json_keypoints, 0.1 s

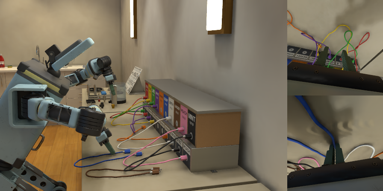R 422 -185 16, 50 -1 -87, 2 100 0, 5. L 478 301 228, 26 0 -97, -2 100 -1, 38. Base. Camera 309 -1543 557, 19 96 -19, 98 -20 -1
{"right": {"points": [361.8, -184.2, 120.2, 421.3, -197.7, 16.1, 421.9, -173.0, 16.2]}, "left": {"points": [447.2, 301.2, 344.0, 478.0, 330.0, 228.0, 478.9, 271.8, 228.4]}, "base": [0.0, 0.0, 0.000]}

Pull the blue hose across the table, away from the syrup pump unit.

{"right": {"points": [361.4, -184.1, 120.0, 420.4, -211.4, 15.8, 421.7, -159.6, 15.8]}, "left": {"points": [447.2, 301.1, 344.0, 478.0, 330.0, 227.9, 478.9, 271.7, 228.3]}}
